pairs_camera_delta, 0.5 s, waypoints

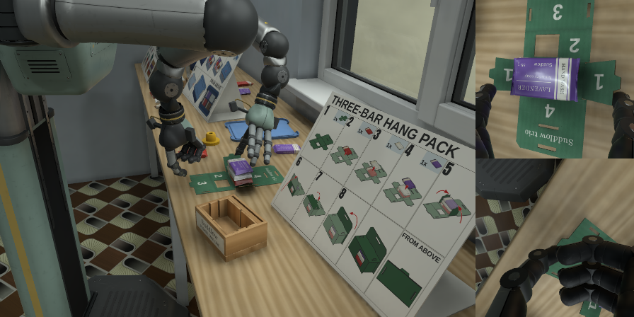R -141 30 1030, 9 84 53, 54 -49 68, 0, tips 0 0 146, 23 11 108, 0 11 108, -23 11 108. L 21 -3 1088, -34 94 2, -27 -12 96, 126, tips 0 75 145, 23 -103 129, 0 -74 146, -23 -102 129. Base. Camera 515, 0 -90 -43

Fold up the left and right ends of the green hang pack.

R: position x=+1 y=+19 z=+9 rotation rx=+0.0 ry=+0.0 rz=+0.0 thumb thumb_x=+0 thumb_y=+0 thumb_z=+0 index index_x=+0 index_y=+0 index_z=+0 middle middle_x=+0 middle_y=+0 middle_z=+0 ring ring_x=+0 ring_y=+0 ring_z=+0 | L: position x=+16 y=+26 z=-28 rotation rx=+13.0 ry=-5.4 rz=+2.1 thumb thumb_x=+0 thumb_y=+0 thumb_z=+0 index index_x=+0 index_y=+0 index_z=+0 middle middle_x=+0 middle_y=+0 middle_z=+1 ring ring_x=+0 ring_y=+0 ring_z=+0 | base forward=+0 left=+0 turn_left=+0.0
